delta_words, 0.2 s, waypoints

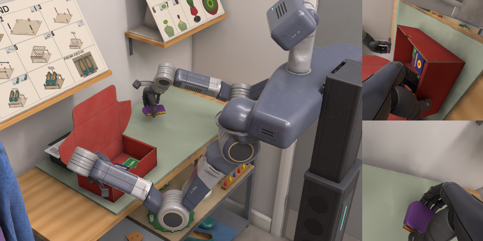R -126 943 1579, -5 100 -1, -40 -1 92, 56, tips 15 10 124, 21 81 125, 4 81 125, -13 81 122, -28 77 109. L -288 961 1168, -46 81 36, -68 -6 -73, 5, tips 15 -34 124, 21 -55 126, 4 -54 125, -12 -51 122, -27 -51 109. Base. Camera 1033, 0 53 85, 100 0 0

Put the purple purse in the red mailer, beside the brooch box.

R right 30 up 20 near 30 ccw 9 tipleft 2 close 14t500515499i500492499m500495499r500498500l500500500 L right 20 away 30 tipaway 0 close 5t498486496i499511496m500501499r500502499l499499500 B500500500
